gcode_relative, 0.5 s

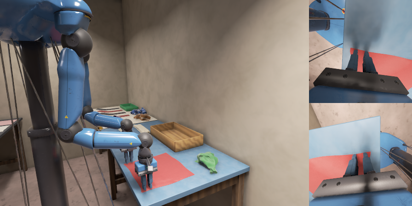R 315 -280 20, 0 0 -100, -100 -7 0, 19. L 294 -8 22, 0 0 -100, 100 7 0, 19. Base. Camera 92 -985 541, 36 92 -17, 93 -37 -4

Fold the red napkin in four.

T1 G91 G1 X-3.6 Y-0.3 Z0.6 A0.0 B0.0 C0.0 S36.1
T2 G91 G1 X-3.0 Y-0.5 Z-0.2 A0.0 B0.0 C0.0 S36.0
